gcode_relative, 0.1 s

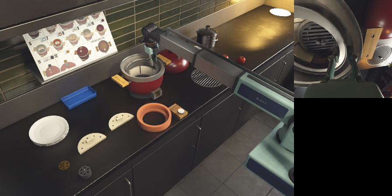R 937 27 163, 0 -14 -99, 0 -99 14, 20. Base. Camera -44 955 1028, 56 -50 -65, -67 -75 0

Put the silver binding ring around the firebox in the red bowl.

G91 G1 X0.0 Y0.0 Z0.0 A0.0 B0.0 C0.0 S0.0
